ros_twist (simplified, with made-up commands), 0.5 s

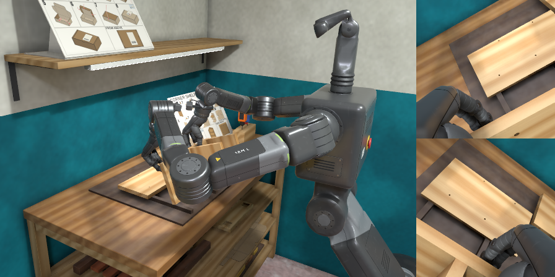R 486 26 184, -38 7 -92, 92 -3 -38, 9, tips 14 36 123, 22 60 125, 6 60 125, -10 43 56, -22 42 51. L 490 216 184, -37 -21 -90, -93 2 38, 9, tips 15 -35 123, 24 -59 125, 6 -59 125, -10 -43 56, -22 -42 51. Base. Camera -175 1117 689, 46 -82 -34, -87 -50 3

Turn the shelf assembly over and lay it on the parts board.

right_twist: {linear: {x: 0.002, y: 0.004, z: -0.069}, angular: {x: 0.02, y: 0.45, z: 0.00}}
right_gripper: {position: 0.000}
right_thumb: {thumb_x: 0.000, thumb_y: 0.000, thumb_z: 0.000}
right_index: {index_x: 0.000, index_y: 0.000, index_z: 0.000}
right_middle: {middle_x: 0.000, middle_y: 0.000, middle_z: 0.000}
right_ring: {ring_x: 0.000, ring_y: 0.000, ring_z: 0.000}
right_little: {little_x: 0.000, little_y: 0.000, little_z: 0.000}
left_twist: {linear: {x: 0.001, y: 0.004, z: -0.070}, angular: {x: 0.01, y: 0.48, z: 0.00}}
left_gripper: {position: 0.000}
left_thumb: {thumb_x: 0.000, thumb_y: 0.000, thumb_z: 0.000}
left_index: {index_x: 0.000, index_y: 0.000, index_z: 0.000}
left_middle: {middle_x: 0.000, middle_y: 0.000, middle_z: 0.000}
left_ring: {ring_x: 0.000, ring_y: 0.000, ring_z: 0.000}
left_little: {little_x: 0.000, little_y: 0.000, little_z: 0.000}
cmd_vel: {linear: {x: 0.000, y: 0.000}, angular: {z: 0.000}}
